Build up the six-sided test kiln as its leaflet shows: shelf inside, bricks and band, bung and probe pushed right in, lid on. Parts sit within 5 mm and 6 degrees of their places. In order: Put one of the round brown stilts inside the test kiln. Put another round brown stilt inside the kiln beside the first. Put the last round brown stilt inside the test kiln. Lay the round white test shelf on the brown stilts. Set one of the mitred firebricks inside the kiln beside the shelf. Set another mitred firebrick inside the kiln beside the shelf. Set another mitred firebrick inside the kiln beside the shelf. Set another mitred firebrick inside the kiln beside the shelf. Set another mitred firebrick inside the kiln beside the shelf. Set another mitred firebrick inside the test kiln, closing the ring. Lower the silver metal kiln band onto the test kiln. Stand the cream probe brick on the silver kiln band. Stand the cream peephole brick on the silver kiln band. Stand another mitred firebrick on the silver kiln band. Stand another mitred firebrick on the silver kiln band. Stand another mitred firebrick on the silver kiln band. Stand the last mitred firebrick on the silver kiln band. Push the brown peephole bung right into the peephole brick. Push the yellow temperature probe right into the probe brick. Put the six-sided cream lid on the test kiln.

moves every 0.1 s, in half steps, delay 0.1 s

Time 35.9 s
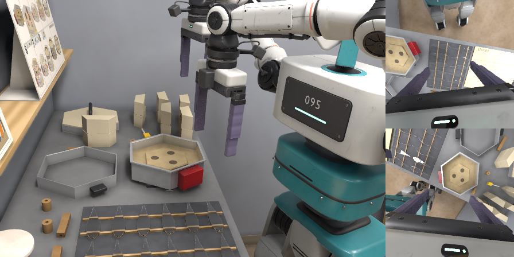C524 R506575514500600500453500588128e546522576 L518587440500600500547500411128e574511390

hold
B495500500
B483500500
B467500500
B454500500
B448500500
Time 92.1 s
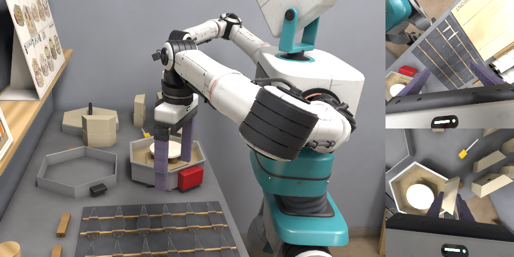C524 R494618547499600501544499590040e535544610 L496604432500600500464500407128e532543365

R507498465497480499500
R504498483
R502498495500498500500
R500498500
hold
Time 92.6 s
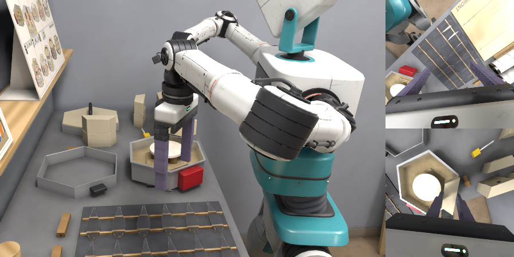C524 R495618542500600500536500593040e532543607 L496604432500600500464500407128e532543365

hold
hold
R499510498501498502500
R500524496
R501538497500498500500
R502546499
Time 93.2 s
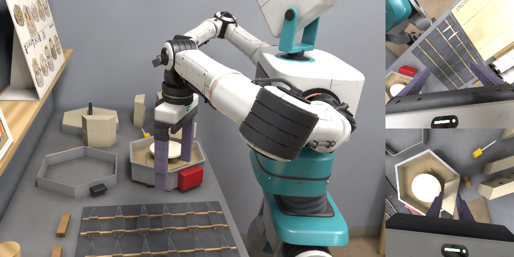C524 R495623542499600501535500594040e531545607 L496604432500600500464500407128e532543365

R500546500
R500540500e493510499
R500530500e495504498
R500518500
R500508500
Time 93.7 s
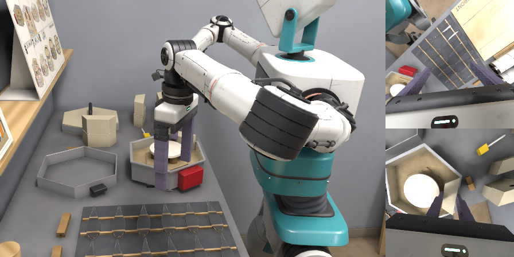C524 R495633542499600500534500594040e529548607 L496604432500600500464500407128e532543365

hold
hold
R500500500500500500510
R500500500500500500508
hold
hold
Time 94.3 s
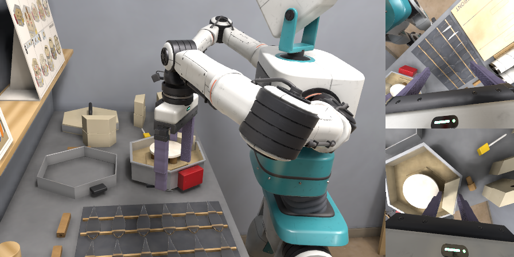C524 R495633542499600500534500594050e529548607 L496604432500600500464500407128e532543365

R500494500
R501482502
R497468514500504500500
R492456533500510500500
R486460562500520500511
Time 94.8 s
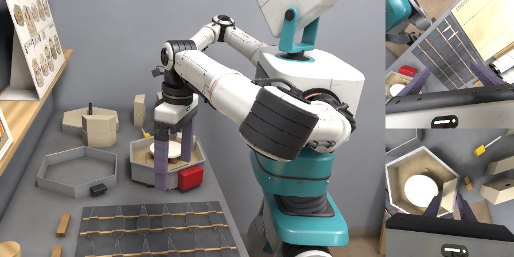C524 R494627545499600500538500593048e533547609 L496604432500600500464500407128e532543365

R481480592500528500500
R476494611500534500500
R475498616500536500500e561526534
R475498616502536499500e551520525
R476498617502536499500e542518518
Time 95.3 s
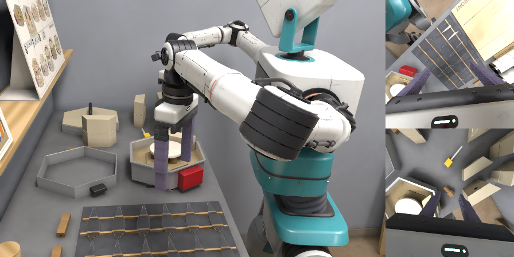C524 R488623574499600500564501577059e549554619 L496604432500600500464500407128e532543365

R474498618502536499500
R476498617502536499500
R475498616502536499500
R473498616503536501500
R473496616503536501500
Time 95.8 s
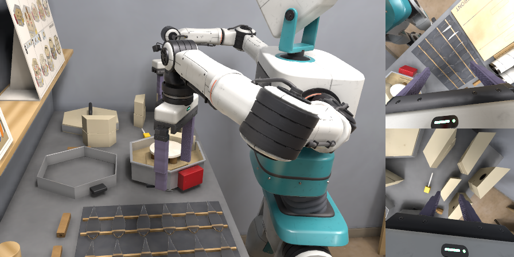C524 R481623606500600499586501550059e555558621 L496604432500600500464500407128e532543365

R475496616502536499500
R476498607502534499500e479484491
R477498593503530501500e477486490
R482496572503522501500e477492490
R488498546503514501500
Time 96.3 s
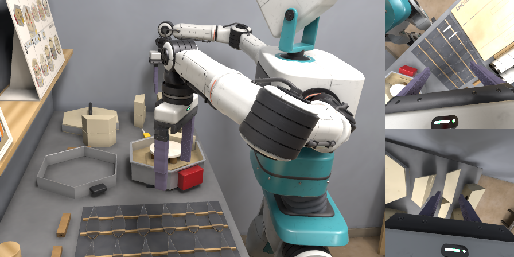C524 R476622633500600498597500523059e549556619 L496604432500600500464500407128e532543365

R490498523
R495500509503502501500
hold
hold
hold
R497508499
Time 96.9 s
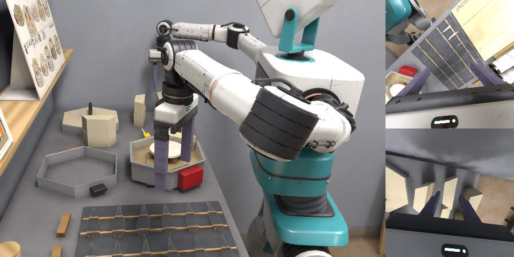C524 R475622636500600500598500520059e548555619 L496604432500600500464500407128e532543365

R497518497
R497526497
R497532497
R499528498
R500518500
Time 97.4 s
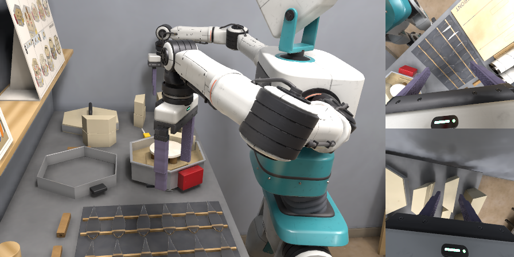C524 R474628635500600500598500520059e547557619 L496604432500600500464500407128e532543365

hold
R500502500
R500500500500500500460
R500500500500500500460
R500500500500500500460
hold
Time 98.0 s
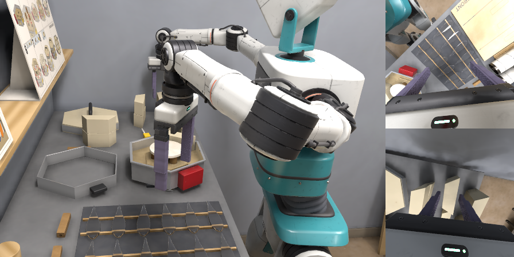C524 R474630635500600500598500520048e547558619 L496604432500600500464500407128e532543365

R500500500500500500460
hold
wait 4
R500488500
R499472498
R502446488
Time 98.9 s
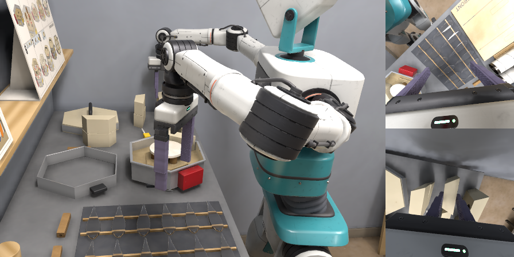C524 R474628635500600500598500520040e547557619 L496604432500600500464500407128e532543365

R507430475
R518438443
R528458409
R536476391500502500500
R538488386e525502507
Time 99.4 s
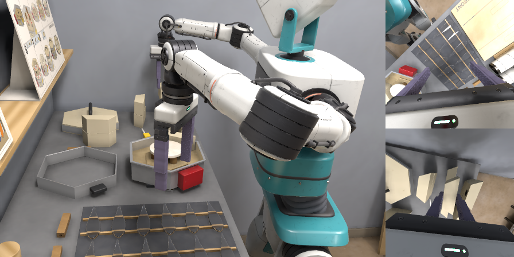C524 R479614620499600501598501520040e555556621 L496604432500600500464500407128e532543365

R538494386e514496503
R537494384
R537494384
R537494384497502499500
R537494382
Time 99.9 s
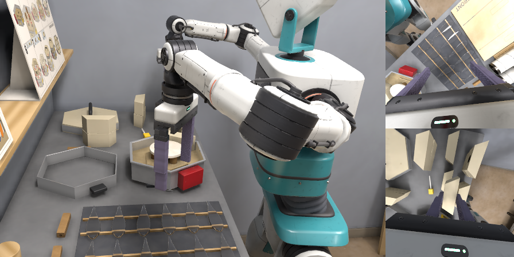C524 R489612589499600501598501519040e556555621 L496604432500600500464500407128e532543365

R537496382e468470485
R537496384e461462479
R537494384497502499500e455456473
R537494382
R537494382
